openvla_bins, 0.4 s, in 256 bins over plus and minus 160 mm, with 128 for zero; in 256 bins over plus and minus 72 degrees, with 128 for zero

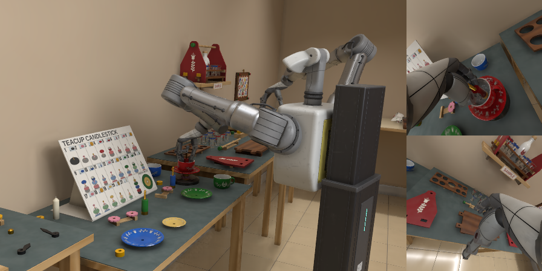R 353 -140 2125, -5 98 18, -76 -15 63, 104, tips 9 -10 133, 25 112 135, 7 113 135, -11 113 131. L -77 104 1900, -5 98 18, 99 7 -12, 19, tips 16 -33 134, 26 -69 135, 6 -68 136, -11 -44 71. Base. Camera 570, 5 -98 -19

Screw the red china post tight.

128 128 128 128 128 128 255 128 128 128 128 128 128 128 128 128 128 128 128 128 130 128 125 205 143 3 130 112 120 127 136 125 128 137 124 128 128 124 128 128 128
